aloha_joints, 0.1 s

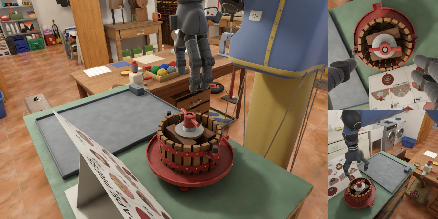R joints 122 4 -111 92 -71 31 106, 736 151 311, 0 0 -100, 33 94 0, 98, tips 0 -58 176, 15 62 178, -15 62 178. Torso joints 726. Base. Camera 1109 562 520, -50 -72 -49, -81 59 -4
[2.127, 0.075, -1.931, 1.601, -1.237, 0.539, 1.858, 0.64, 0.000, -0.058, 0.176, 0.015, 0.062, 0.178, -0.015, 0.062, 0.178, 0.726, 0.000, 0.000, 0.000]

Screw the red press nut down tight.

done
